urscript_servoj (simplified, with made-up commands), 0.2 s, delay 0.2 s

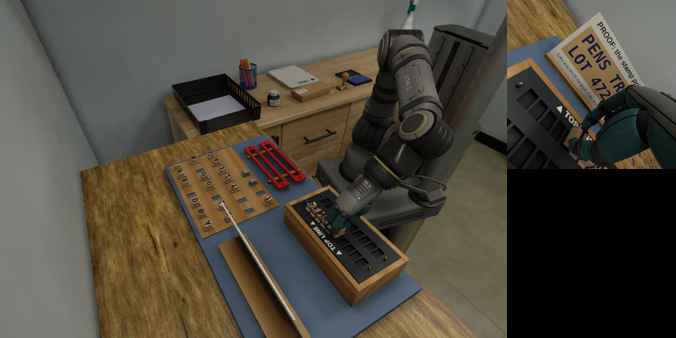R joints -29 4 32 98 -43 62 63, 358 323 109, 9 -13 -99, 98 20 7, 1, tips 17 26 104, 18 51 105, 4 28 69. Torso joints 380. Base. Camera 601 609 550, -19 -73 -65, -96 27 -1
servoj([-0.5135, 0.0718, 0.5616, 1.7153, -0.7530, 1.0837, 1.0937])
rq_move(252)
set_thumb([0.017, 0.026, 0.104])
set_index([0.018, 0.051, 0.105])
set_middle([0.004, 0.028, 0.069])
set_torso([0.380])
set_base([0.000, 0.000, 0.0000])

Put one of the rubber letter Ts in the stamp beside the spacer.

servoj([-0.5210, 0.0852, 0.5637, 1.7184, -0.7708, 1.0929, 1.1264])
rq_move(255)
set_thumb([0.016, 0.030, 0.103])
set_index([0.018, 0.045, 0.103])
set_middle([0.005, 0.028, 0.069])
